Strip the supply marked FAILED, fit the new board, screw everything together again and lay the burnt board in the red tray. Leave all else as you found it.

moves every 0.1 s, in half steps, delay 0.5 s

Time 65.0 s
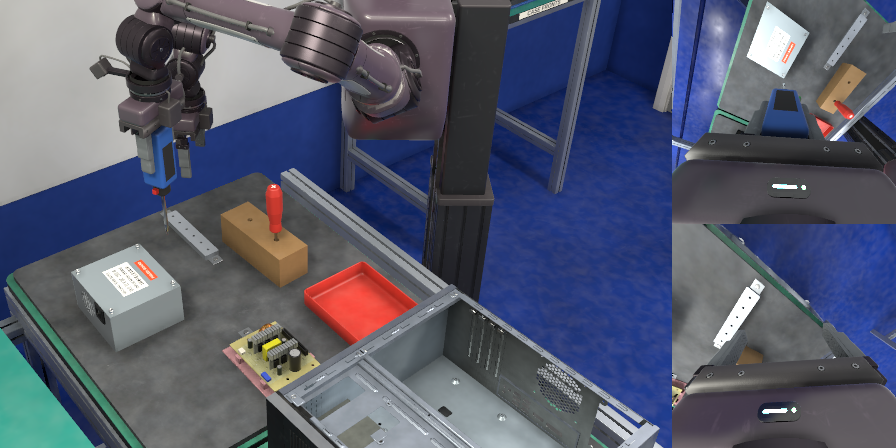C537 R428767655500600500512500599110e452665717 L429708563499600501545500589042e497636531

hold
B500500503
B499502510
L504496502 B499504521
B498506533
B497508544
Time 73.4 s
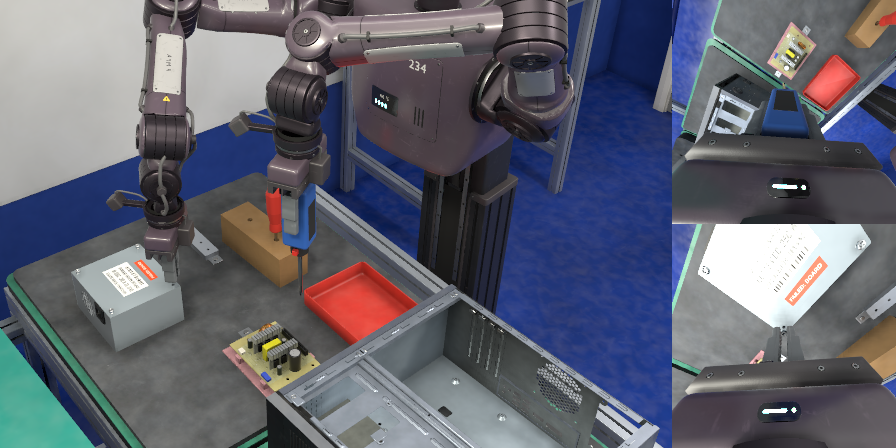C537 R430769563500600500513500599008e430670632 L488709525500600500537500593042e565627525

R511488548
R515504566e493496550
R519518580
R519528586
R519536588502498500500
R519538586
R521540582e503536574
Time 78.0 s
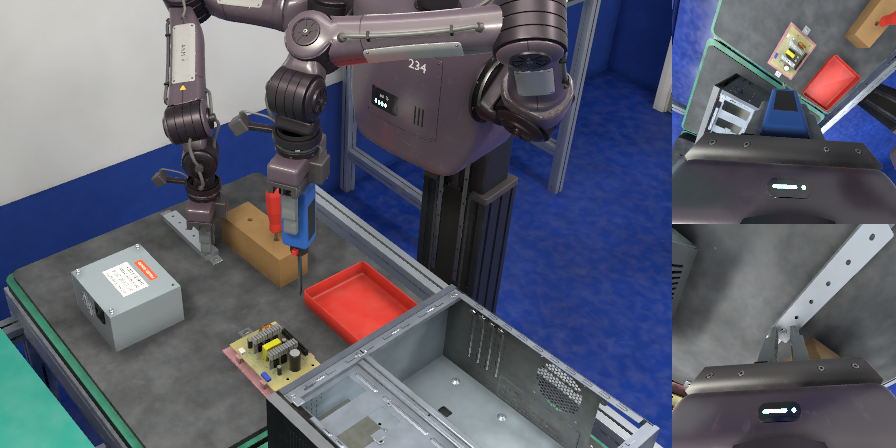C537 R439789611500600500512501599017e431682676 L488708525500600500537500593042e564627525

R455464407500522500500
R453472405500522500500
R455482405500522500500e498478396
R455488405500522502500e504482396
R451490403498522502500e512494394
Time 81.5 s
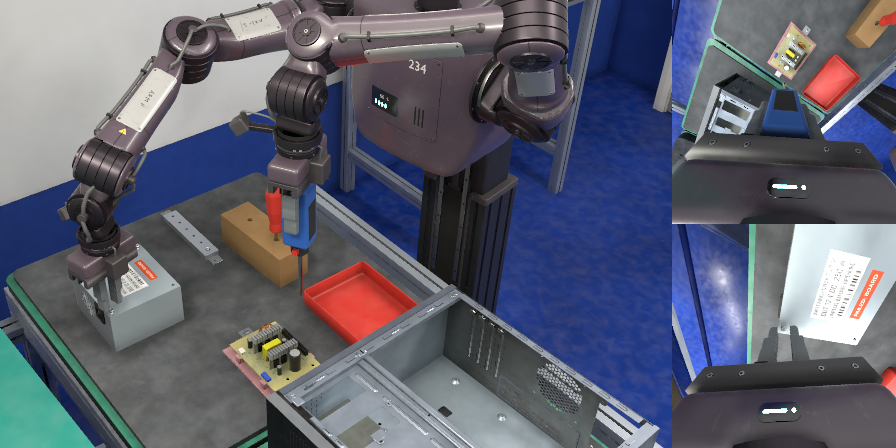C537 R406770544500600500560500580017e440679608 L488708525500600500537500593042e565627525

hold
R504498502498500500483
hold
hold
hold
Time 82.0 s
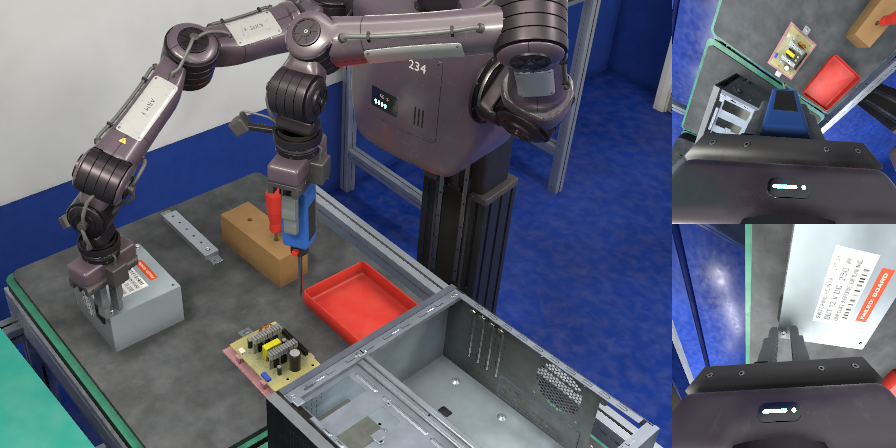C537 R406773544500600500560500580017e440681607 L488708525500600500537500593042e565627525

hold
hold
R502496504
R502490504
R502484504
R504480504
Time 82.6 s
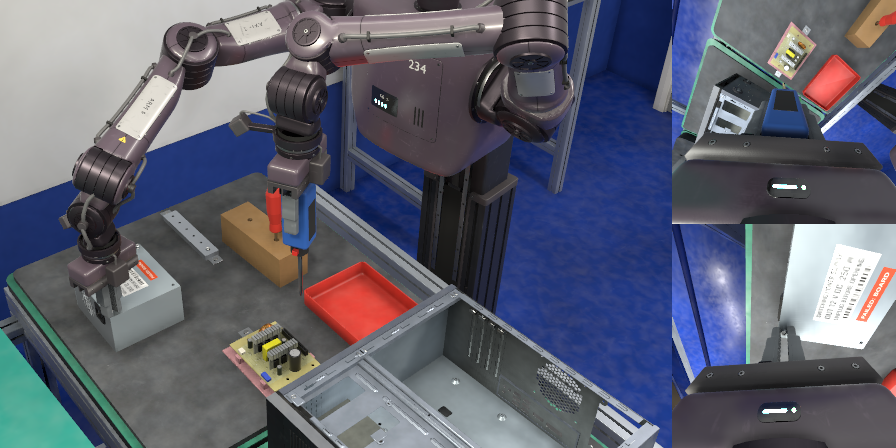C537 R406773544500600499560500580008e440681608 L488708525500600500537500593042e565627525

R504482504
R504490504
hold
hold
hold
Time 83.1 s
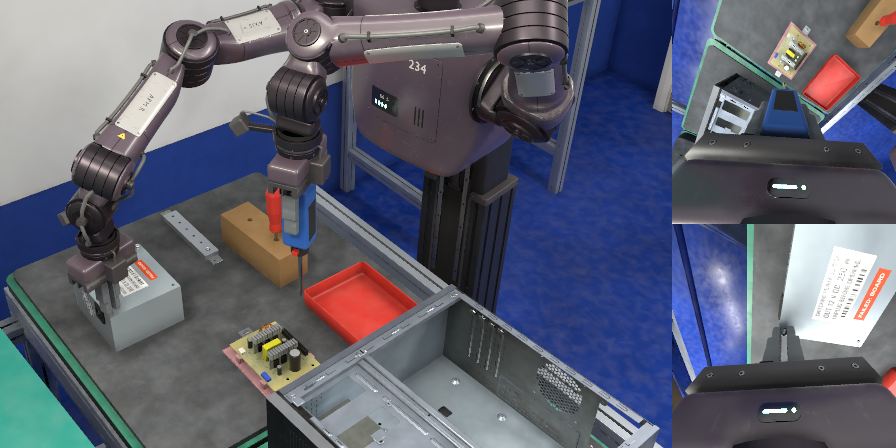C537 R406770544500600499560500580008e439679609 L488708525500600500537500593042e565627525

hold
R512490522500498500500
R521480546502496500500
R531478570500492500500e463472579
R539486589500490500500e463476597
R543492597500490500500e471484598
R545496599500490498500
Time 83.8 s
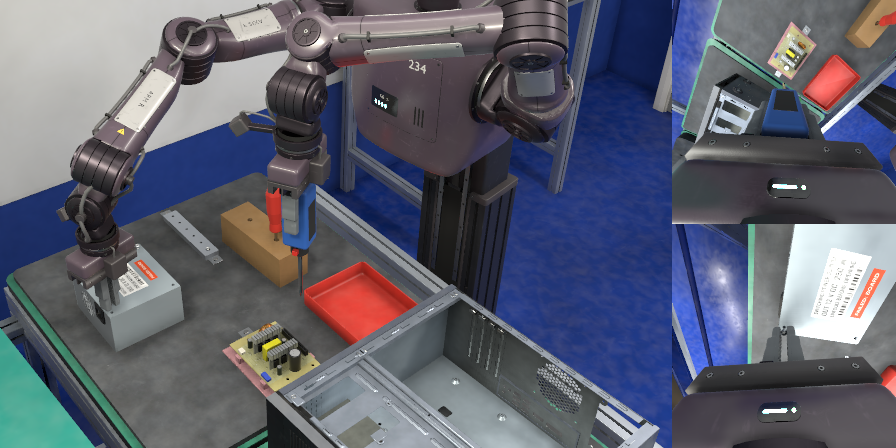C537 R406769545500600500560500580008e438678611 L488708525500600500537500593042e565627525

R545500597500490498500
R545504597502490500500
R545508597502490500500
R545514597500490500500
R545520595500490500500
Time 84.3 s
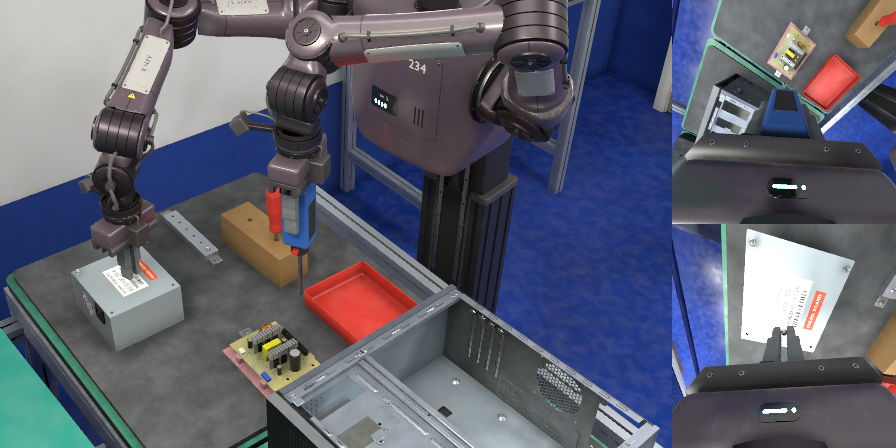C537 R415766566500600499554501584008e428672639 L488708526500600500537500593042e565627525

R543526593502490500500e515514578
R541536589502490498500e519518574
R537546583500490500500e523522568
R531558568500492500500e517524546
R523562548
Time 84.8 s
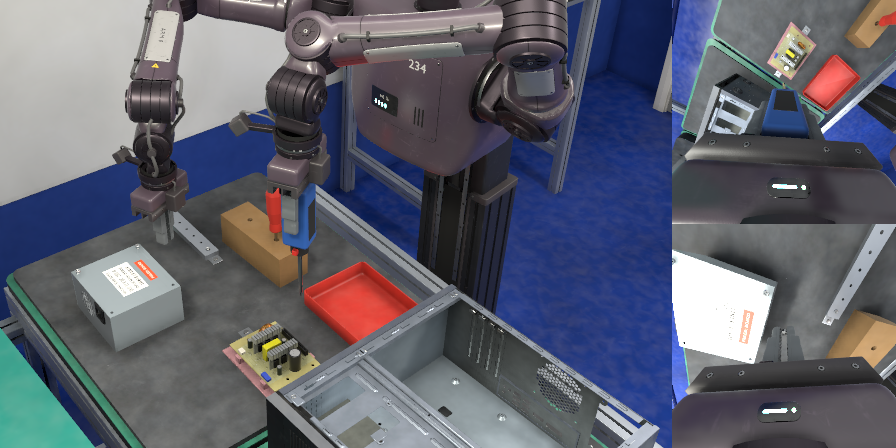C537 R426768593499600499546501589008e428675665 L488708525500600500537500593042e565627525

R514552528502498500500
R506536512e500518500
R504516502
R504504500
hold
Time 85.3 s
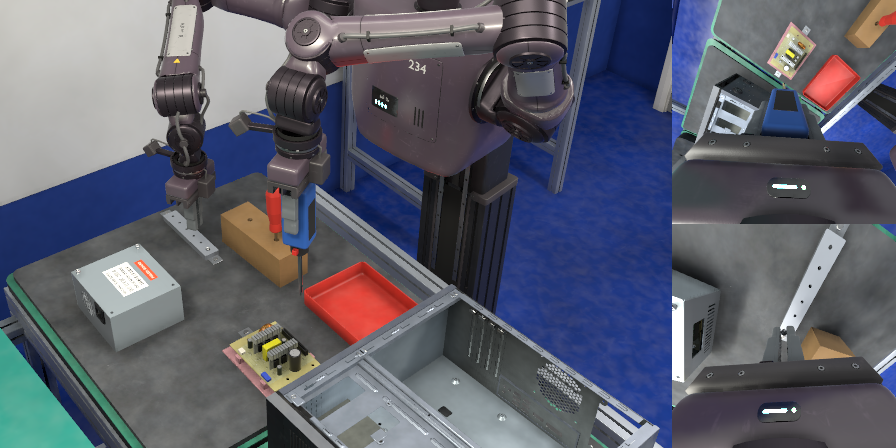C537 R435781615500600500538500593008e433681682 L488708526500600500537500593042e564626525

hold
hold
hold
hold
hold
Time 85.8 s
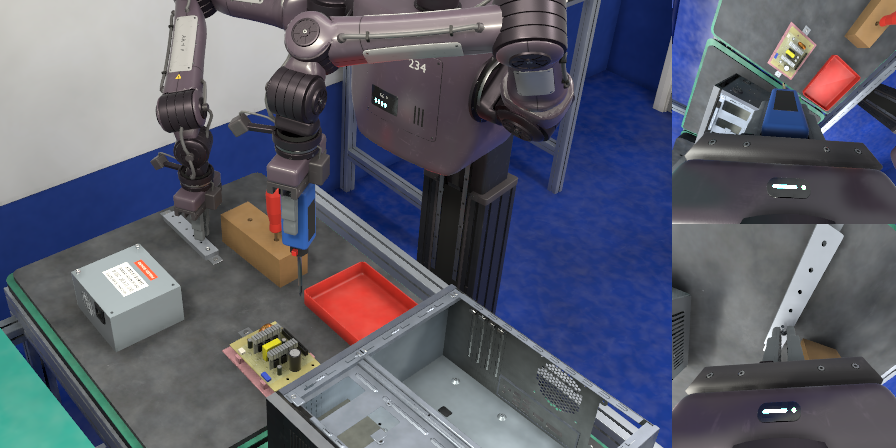C537 R436788617500600500537500593008e433683682 L488708525500600500537500593042e564627525

hold
hold
R502498500
R502498498
R502498496
R502498498
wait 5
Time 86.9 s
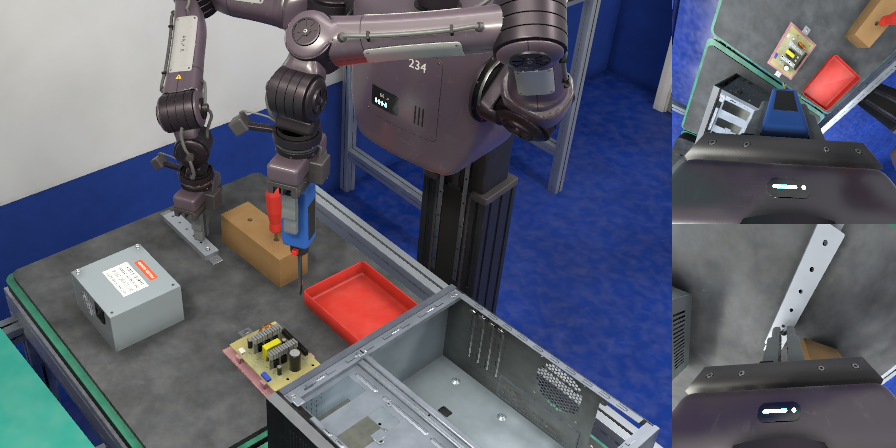C537 R435788616500600500537500593008e433683681 L488708526500600500537500593042e564627525

R502506502
R500514502
R500514502498498500500
R502510500
R504506500
R502506500
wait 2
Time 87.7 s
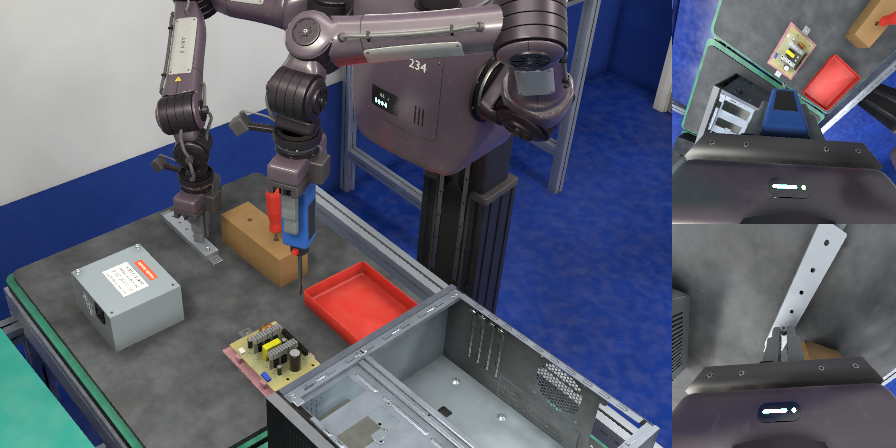C537 R435790617500600500537500593008e433684681 L488708525500600500537500593042e564627525

hold
hold
hold
R502498500
hold
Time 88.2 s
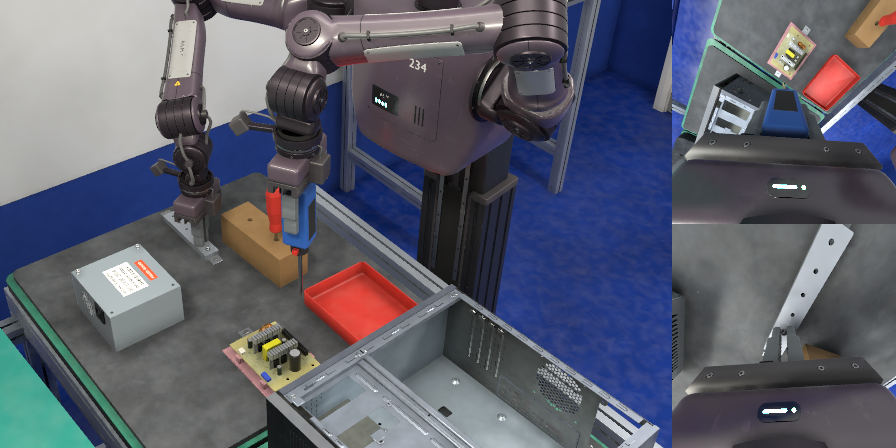C537 R435792617500600500536500593008e433684681 L488708526500600500537500593042e564627525

hold
hold
R502498500500500500510
R504498500500500500509
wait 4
R502494500
R502480500
R500462498500502502500
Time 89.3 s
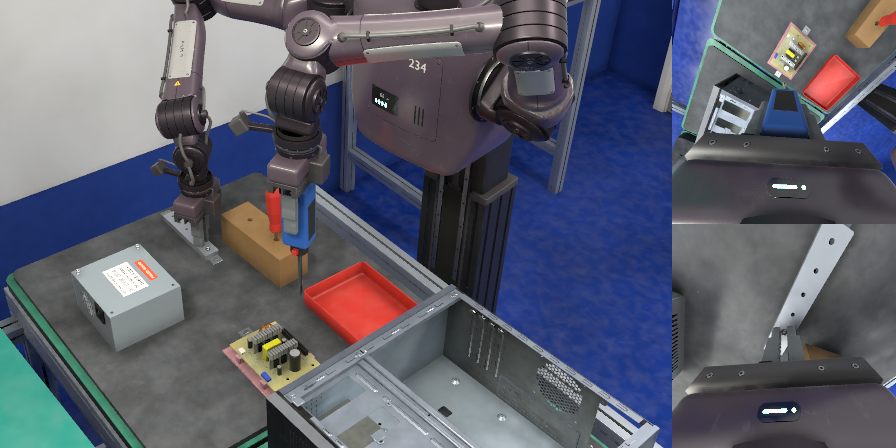C537 R435792617500600500537500593018e433684681 L488708525500600500537500593042e564627525

R494444494500504502500
R482432484500506500500
R465428465500510500500
R449436451502516500500
R437450441502520500500
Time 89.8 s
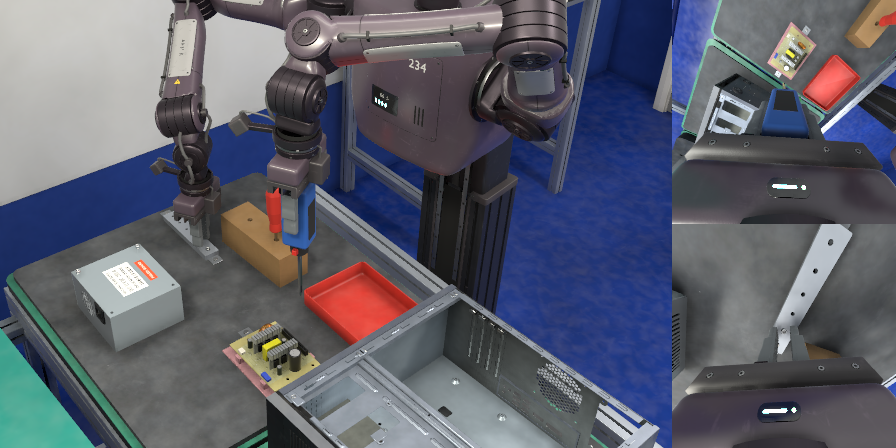C537 R435789617500600499537500593017e434683682 L488708525500600500537500593042e564627525

R431462435500522500500e477476430
R429470431500522500500
R429478433500522500500e481478412
R429486433500522502500e485480410
R427492433500522502500e491488406
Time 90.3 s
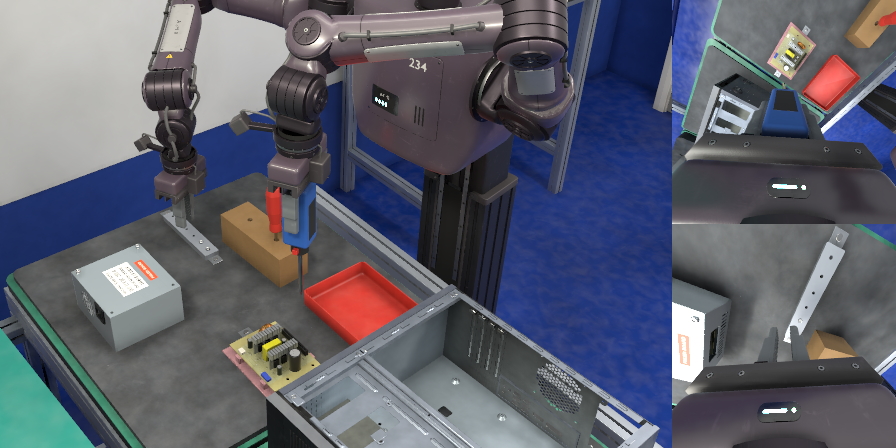C537 R425772608500600500546500589017e431679676 L488708526500600500537500593042e564627525

R427498431500522502500e498498400
R429500433498522502500
R435502439498520502500
R445506451500518500500
R463508465500512502500
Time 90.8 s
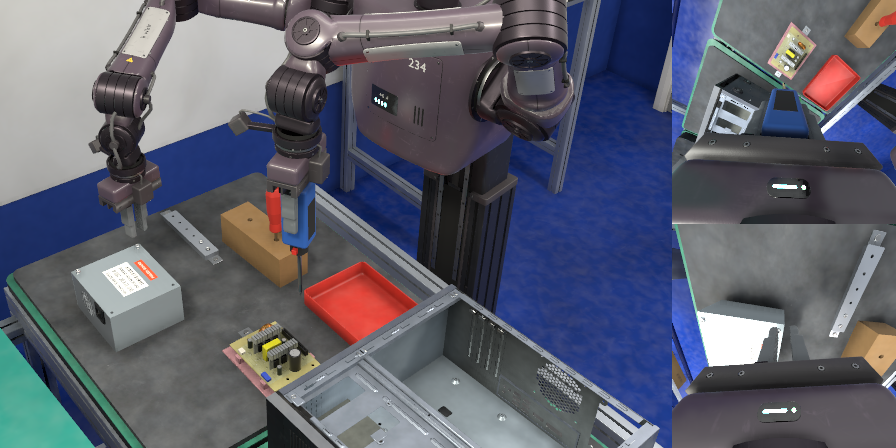C537 R405766589500600500564500577017e427674653 L488708526500600500537500593042e564626525

R480506480500508502500
R492500494
hold
hold
hold
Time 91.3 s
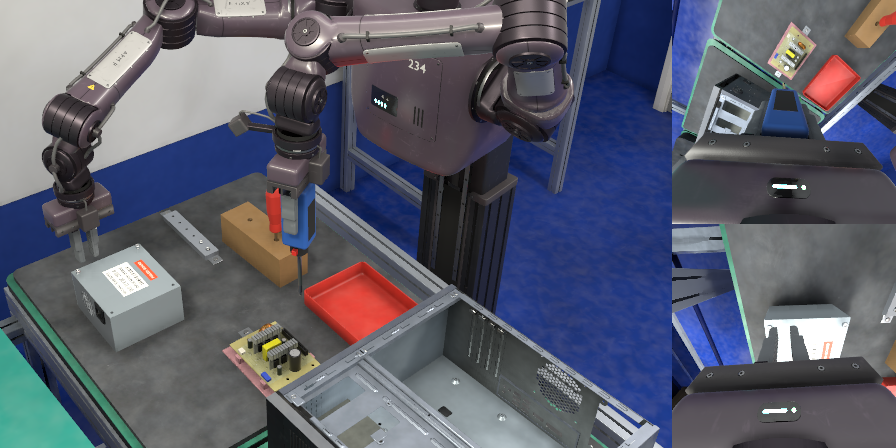C537 R387768572501600500577500564017e430677629 L488708525500600500537500593042e565626525

hold
hold
hold
hold
hold
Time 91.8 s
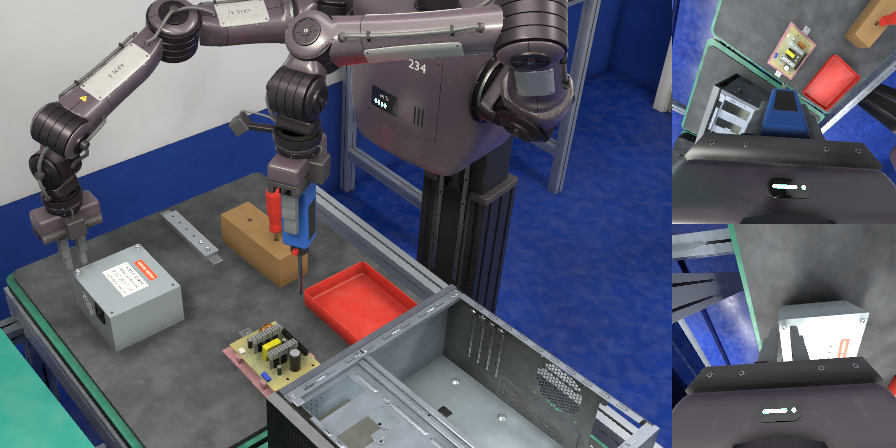C537 R385768570500600500579500562017e431678626 L488708526500600500537500593042e565626525

R506498502
R506498504
hold
hold
R504498502
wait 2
R504508502
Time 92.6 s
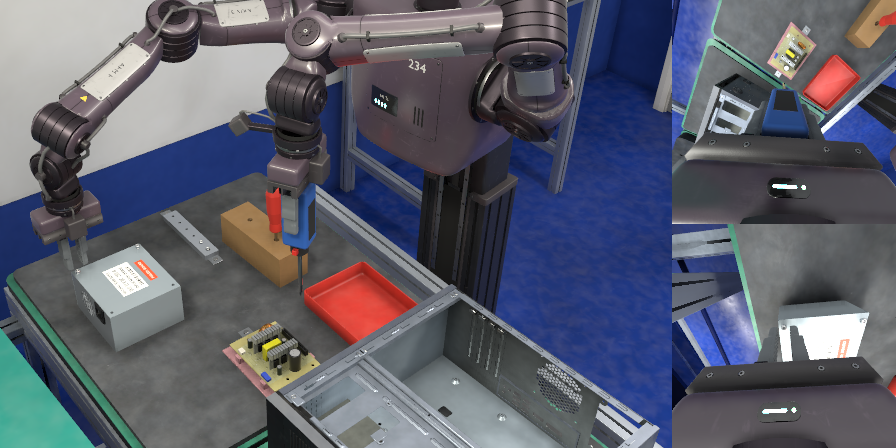C537 R385768570500600500579500562017e430678627 L488708525500600500537500593042e565626525

R504518500
R504520500
R504516500
R504508502
hold
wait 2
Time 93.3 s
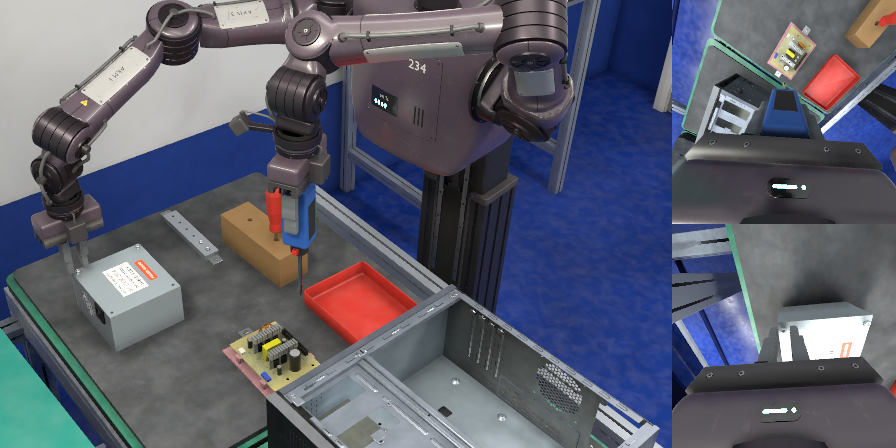C537 R385772570500600500579500562017e431680626 L488708525500600500537500593042e565627525

R504498502500500500483
hold
hold
hold
hold
hold
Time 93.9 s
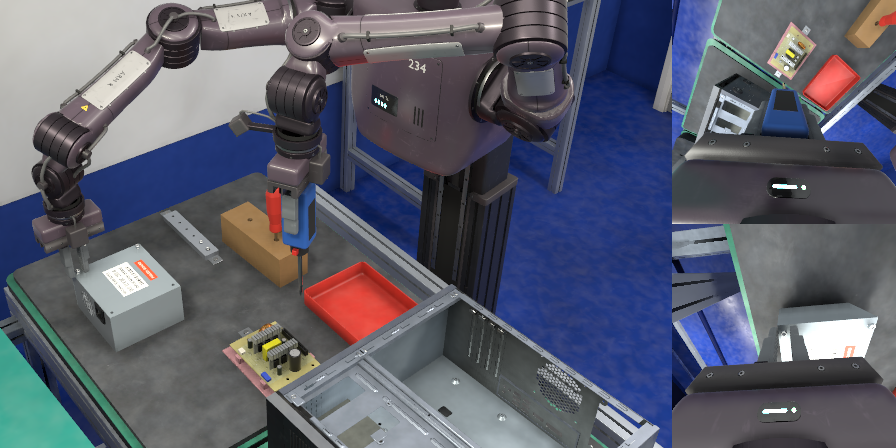C537 R385773570500600500579500562017e431681626 L488708525500600500537500593042e565626525

R506494502
R506486502
R504480502
R504480502
R504486502
R504492502
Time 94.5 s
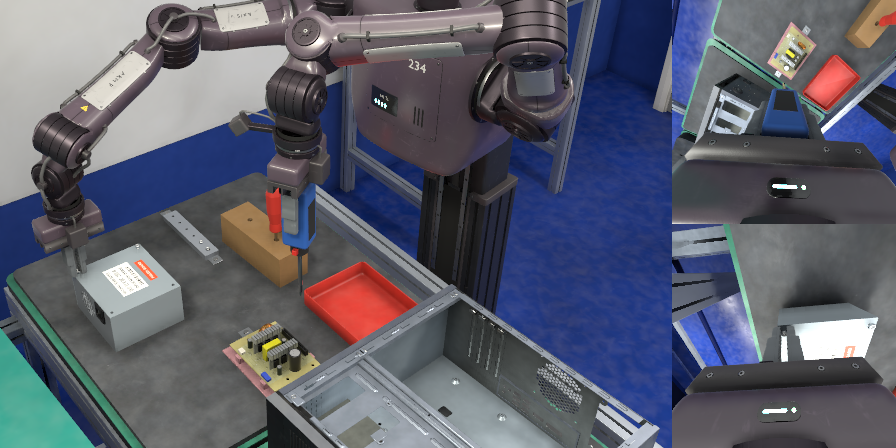C537 R385773570500600500579500562008e431680626 L488708525500600500537500593042e565627525

hold
hold
hold
hold
R510484512500498502500
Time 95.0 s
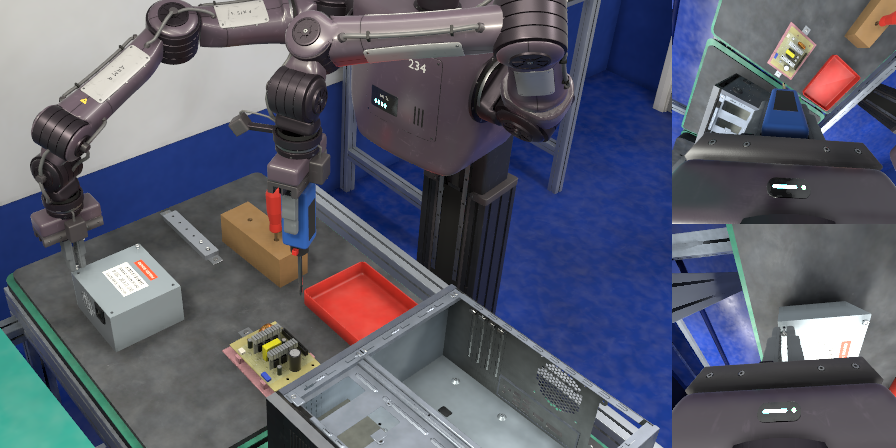C537 R385770570500600500579500562008e430679626 L488708525500600500537500593042e565626525

R518474528500496502500
R527480550500496500500
R535492569500494498500
R541506583500490500500
R545514589500490500500e499496594
R547522589500490498500
R547524587500490498500
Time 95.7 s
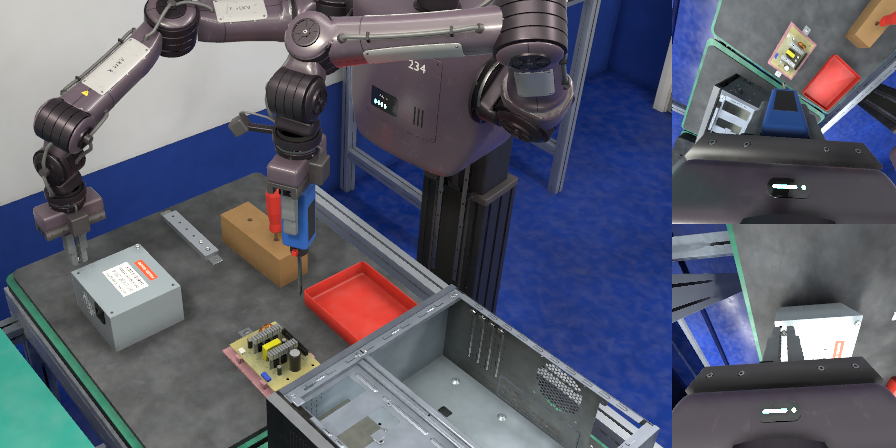C537 R387766574499600500577501563008e428676636 L488708525500600500537500593042e565626525

R545526585502490500500
R545528585502490500500
R545532587500492500500
R543534587500492500500e529514574
R543534585500490500500e533512569
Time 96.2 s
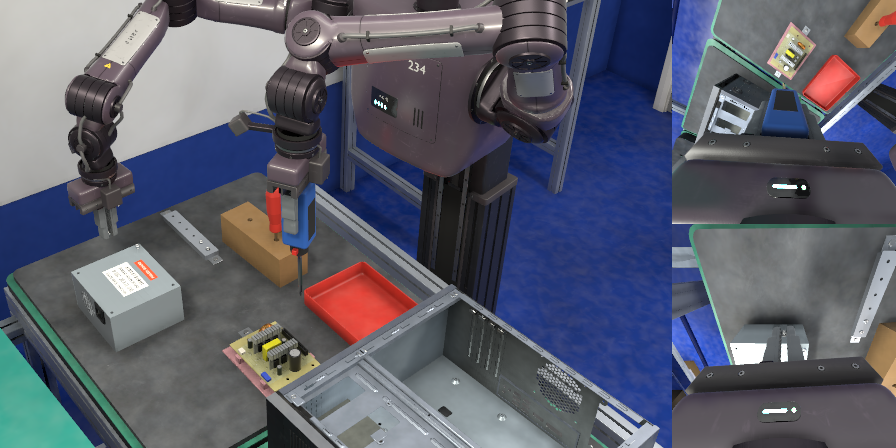C537 R398770597500600499572500570008e428676664 L488708526500600500537500593042e565627525

R541532581500490500500
R539534575500492500500
R535530565500494500500
R525524548500494500500
R516516530
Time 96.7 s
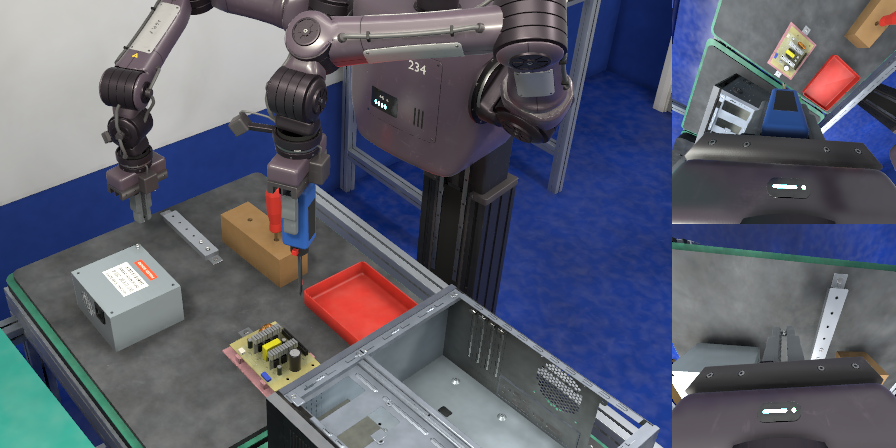C537 R409779621500600500565500576008e436681686 L488708526500600500537500593042e565627525

R508508514
hold
hold
hold
R504498500
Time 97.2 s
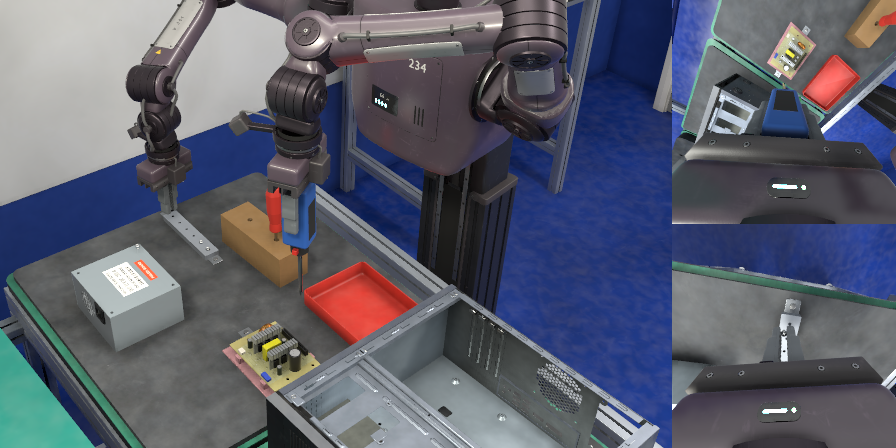C537 R417787638500600499560501580008e444684699 L488708526500600500537500593042e565627525

hold
hold
hold
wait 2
R500498498
hold
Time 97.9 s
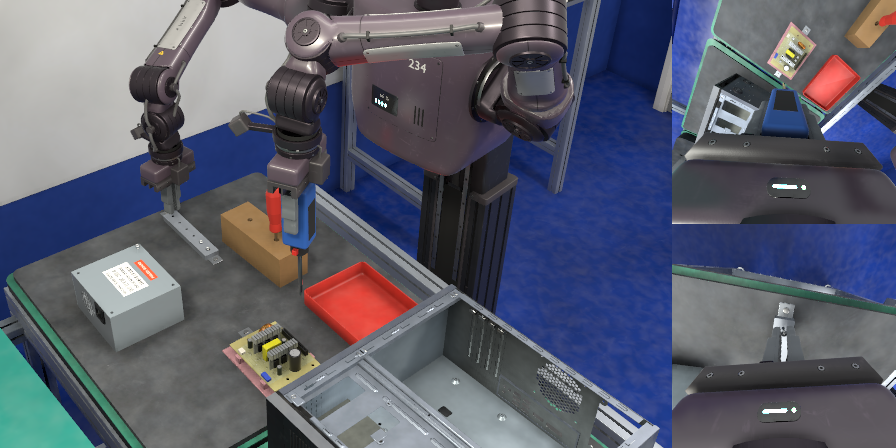C537 R417788639500600500560500580008e445684699 L488708525500600500537500593042e564627525

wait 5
R504504500
R504512500502500500500
R502512500
R502510500
R504508500
R504506500
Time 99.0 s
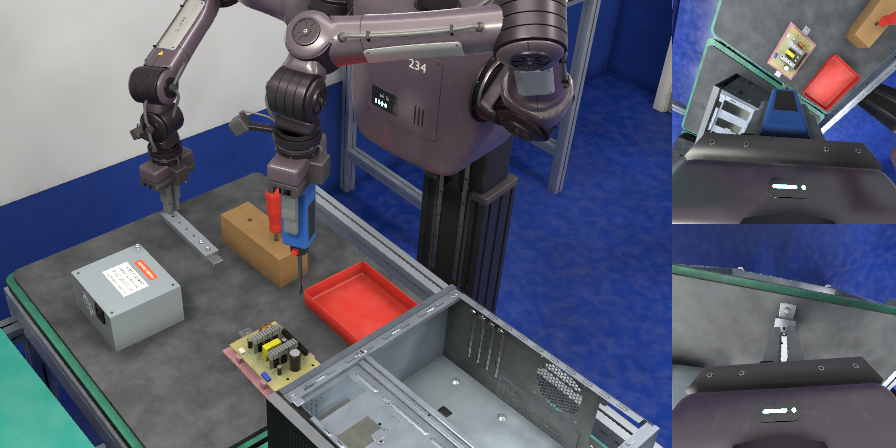C537 R417789639500600500560500580008e444684699 L488708526500600500537500593042e564627525

hold
hold
hold
hold
hold
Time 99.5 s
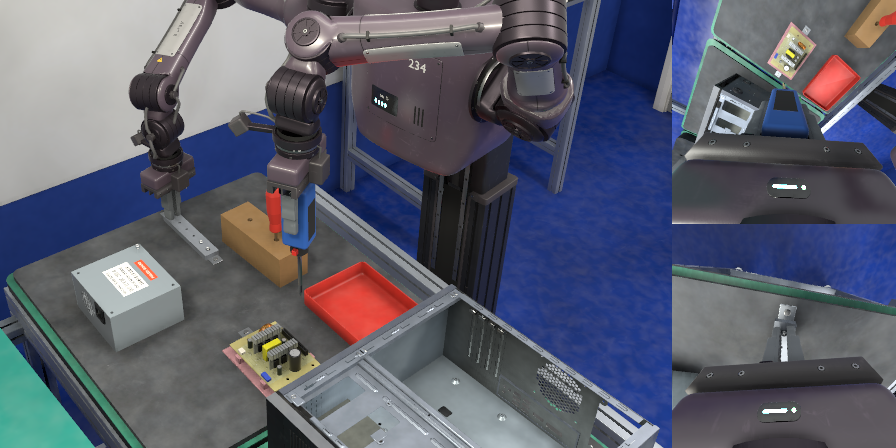C537 R417792639500600501560500580008e443684697 L488708526500600500537500593042e564627525

R502500502500500500510
R502500502500500500509
hold
R500500498
R500492498
R502480500
R504476500
hold
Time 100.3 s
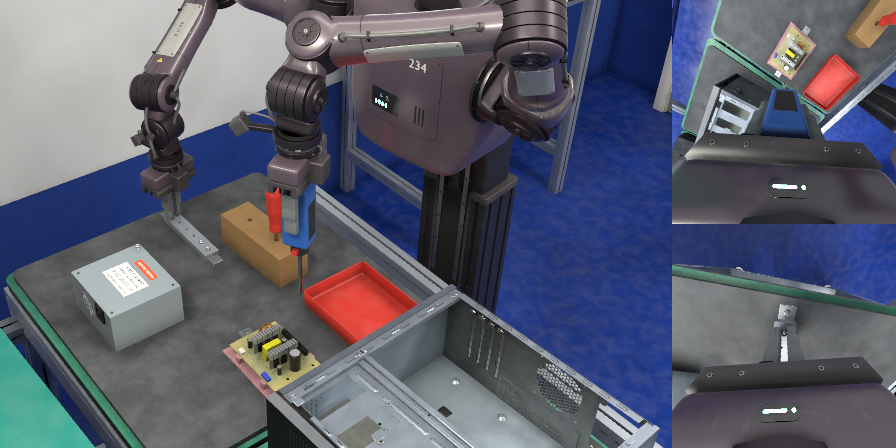C537 R418792639500600501560499580018e443684697 L488708526500600500537500593042e564627525

hold
R502498500
hold
hold
hold
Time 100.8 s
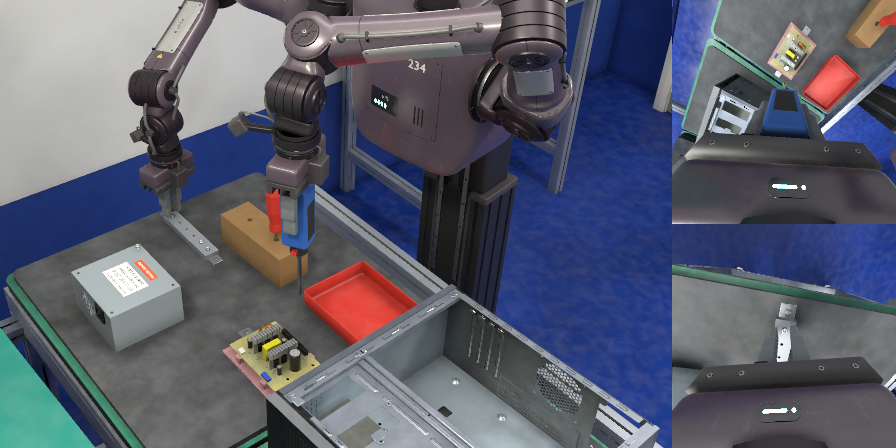C537 R417789639500600500560500580017e444684698 L488708525500600500537500593042e565627525

hold
B500497495
B499489482
B499479464
B498470449
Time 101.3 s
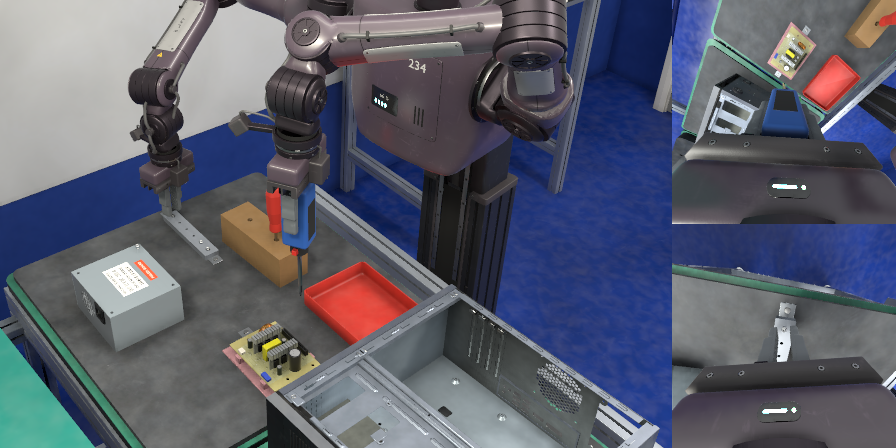C537 R417789639500600500560500580017e444684698 L488708525500600500537500593042e564627525

B497465442
B497466443
B498472452
B498481467
B499492486
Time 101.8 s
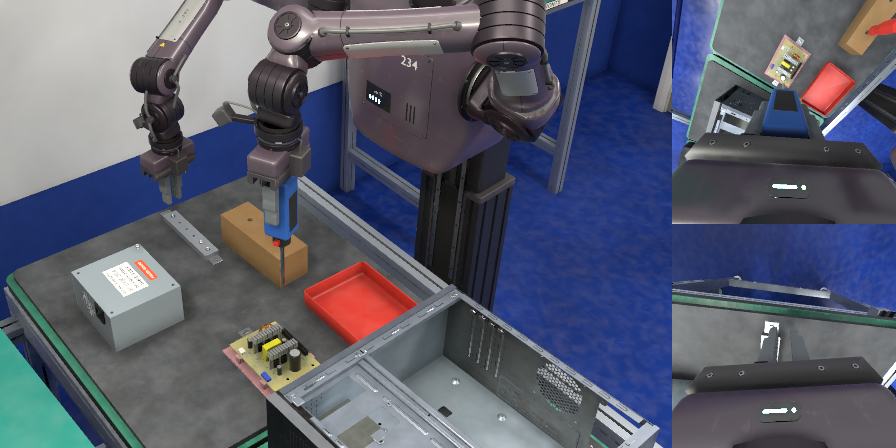C537 R415788657500600501567499574017e446684715 L474709537500600501546500589042e549627530

hold
hold
hold
hold
hold
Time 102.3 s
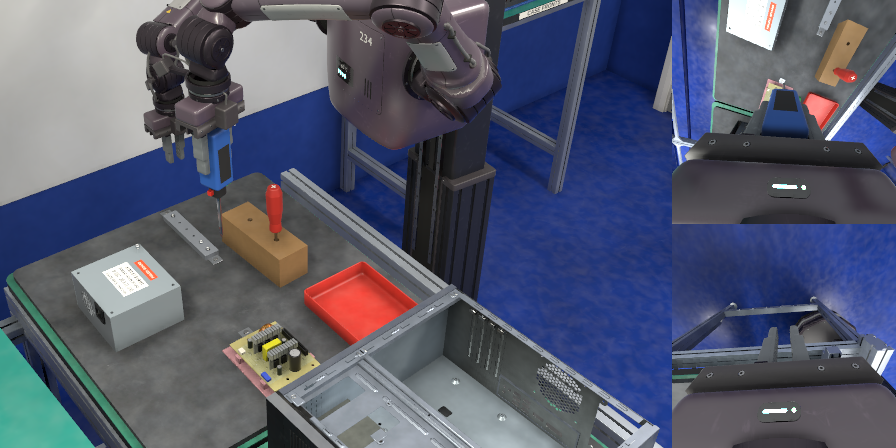C537 R412789690500600500578500563017e453684741 L452708563500600499559500581042e527627542

hold
hold
hold
hold
R502490478500498500500
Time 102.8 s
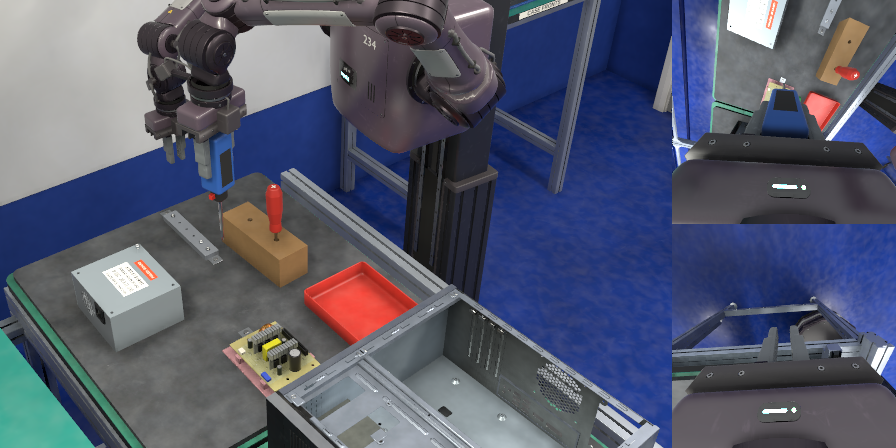C537 R412789689500600500578500563017e453684740 L453708562500600500559500581042e527627542

R501482454500496500500
R499476426500496500500
R497472408500494500500
R498470398500492500500
R500470396500492500500
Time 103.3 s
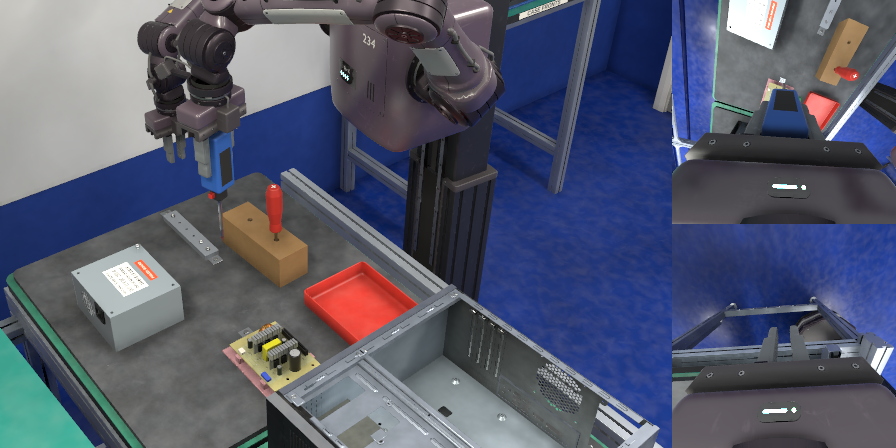C537 R413788687500600500577500563017e452684739 L453708561500600500559500581042e527627542

R500472396500492500500e439478417
R500472398500494500500
R496472396500494500500
R498474396500492500500
R500474396498492500500
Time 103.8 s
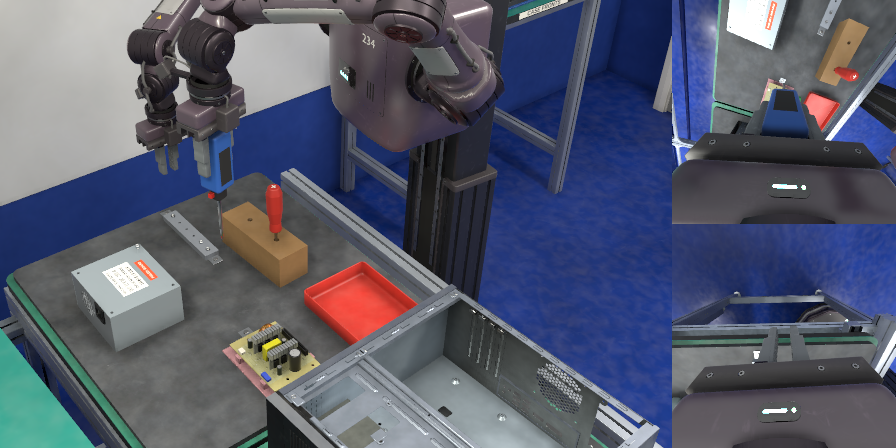C537 R412781662500600500573500568017e437681724 L453709561500600500559500581042e527627542

R500474396498492500500
R498474394500492502500
R498476394500492502500e488482392
R500478396500492500500e498470388
R498480396498492500500e504480394
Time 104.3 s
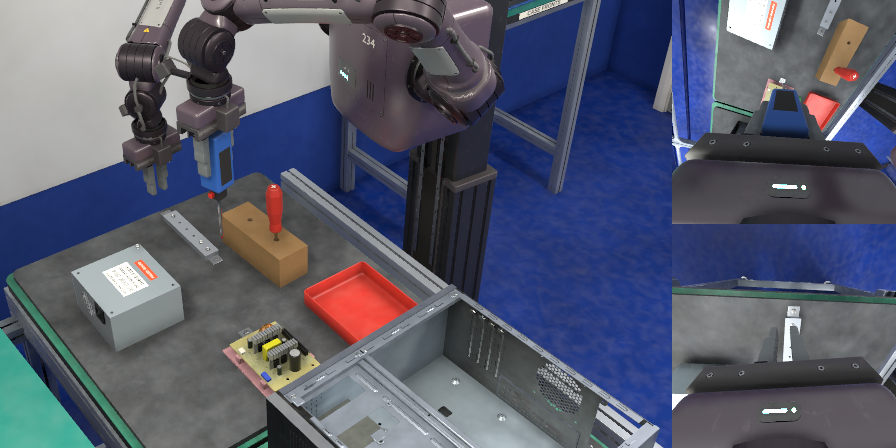C537 R411774633501600500568499573017e425677700 L453708561500600500559500581042e527626542

R497484402498494502500e510494400
R499492414500494502500
R499500438
R499504462498498500500
R500504484498498500500
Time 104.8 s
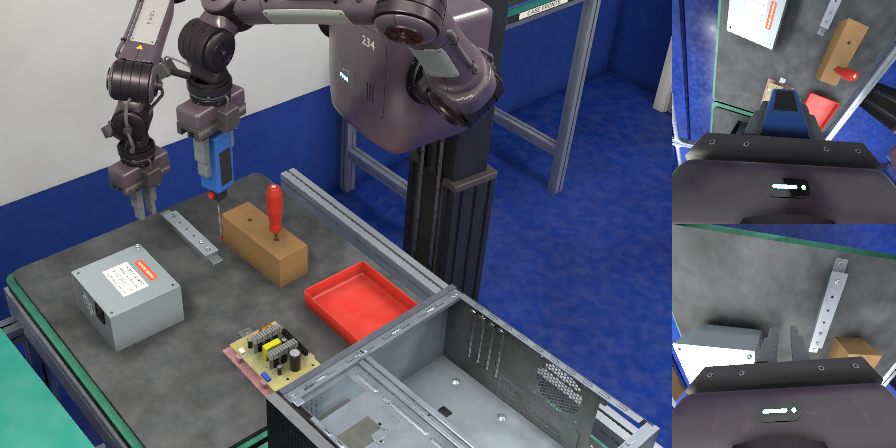C537 R410768604500600500563499578017e423672672 L453708561500600500559500581042e527627542

hold
R502500502
hold
hold
hold
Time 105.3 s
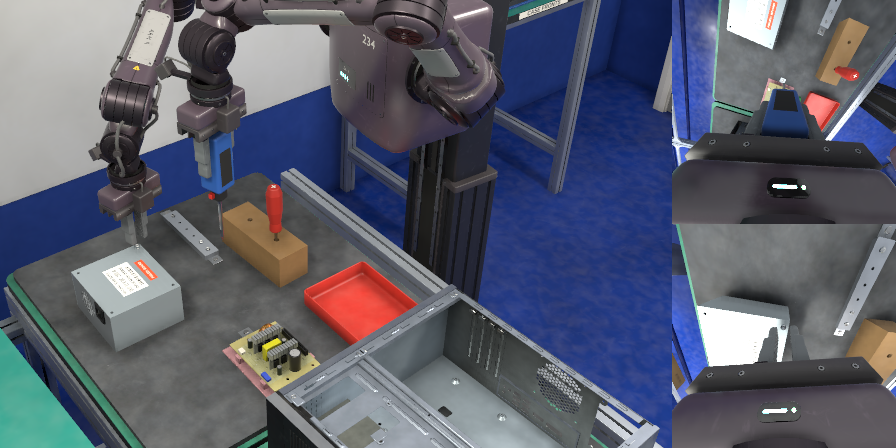C537 R409769589500600500560500580017e426673657 L453708561500600500559500581042e527626542

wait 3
R502498504
hold
R502498504
hold
hold
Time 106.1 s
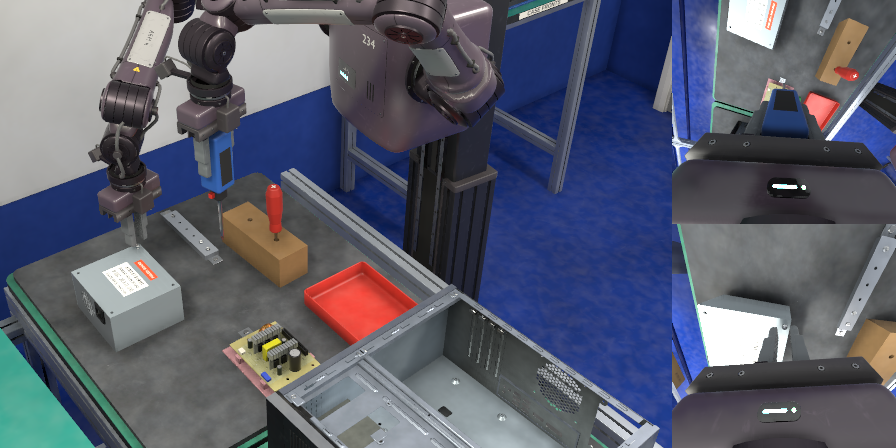C537 R409769589500600500560500580017e426673657 L453708561500600500559500581042e527627542

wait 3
R502508502
R502516502
R502518500
R502516500
R504510502
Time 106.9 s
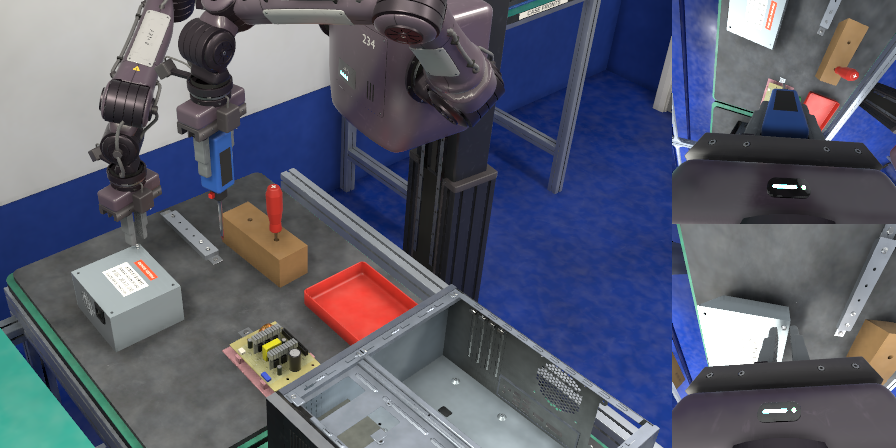C537 R409769589500600500560500580017e426673657 L453708561500600500559500581042e527627542

hold
hold
R502498502500502500483
hold
hold
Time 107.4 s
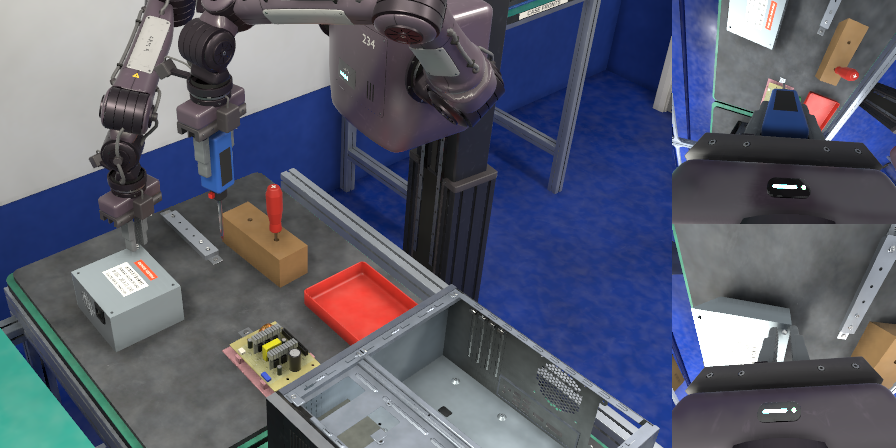C537 R409773589500600500560500580017e426676656 L453708561500600500559500581042e527627542

hold
hold
hold
R502496502
R502490502
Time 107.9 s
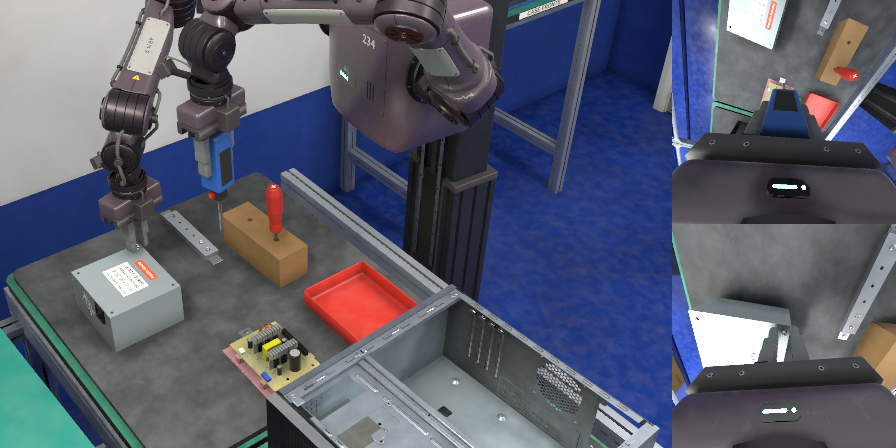C537 R409773589500600500560500580012e426676656 L453708561500600500559500581042e527626542

R502484502
R502482502
R504482500
hold
R502496502
hold
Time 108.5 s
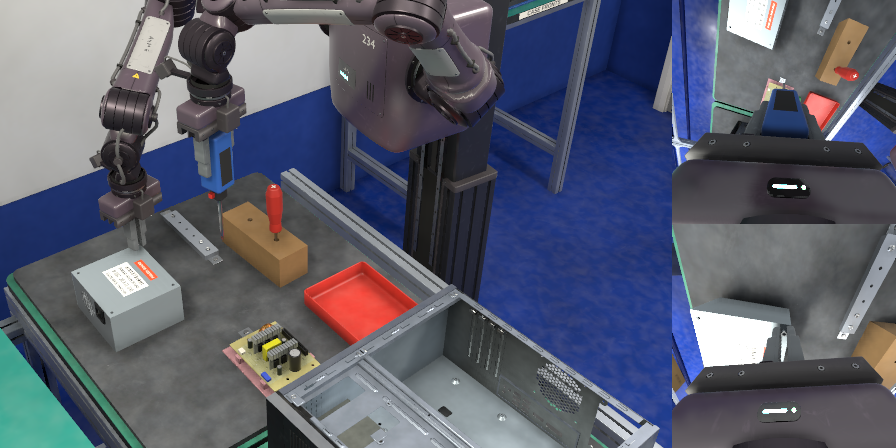C537 R409772589500600500560500580008e426675657 L453708561500600500559500581042e527626542

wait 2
R508494520
R515492542
R521502564
R525518580500498500500
R527530590e493506570
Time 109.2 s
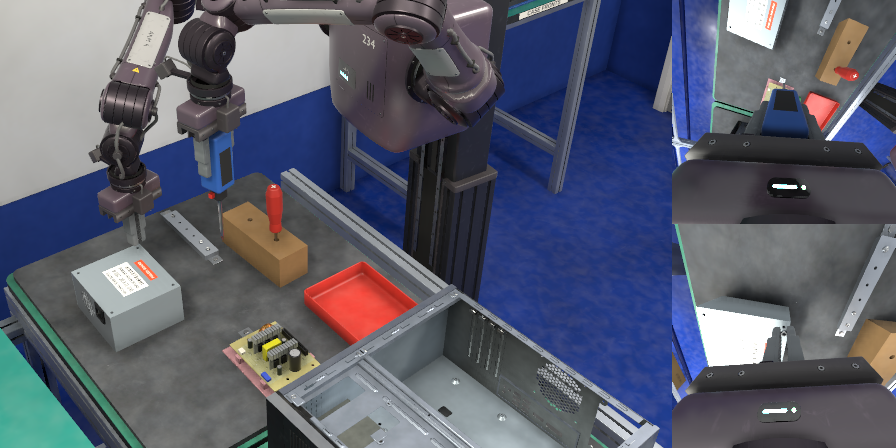C537 R409769589500600500560500580008e426674657 L453708561500600500559500581042e527627542

R529538592
R529540590
R529542588
R527544580
R523542568
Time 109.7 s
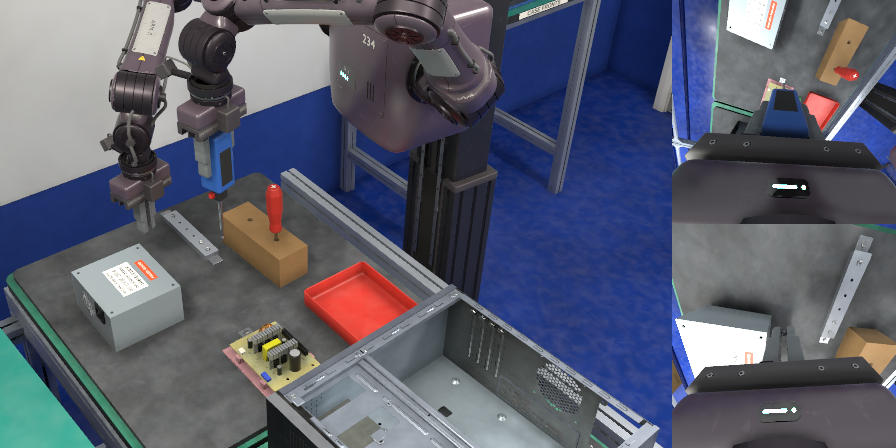C537 R414772604500600500560500580008e423674675 L453708561500600500559500581042e528627542

R517532548
R512524530
R506512512
hold
hold
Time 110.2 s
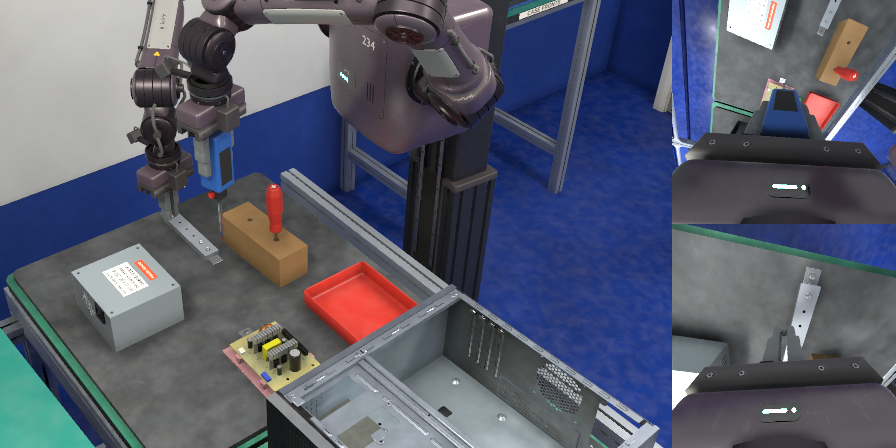C537 R420783628500600500560500580008e424679694 L453708561500600500559500581042e528627542

hold
hold
hold
hold
hold
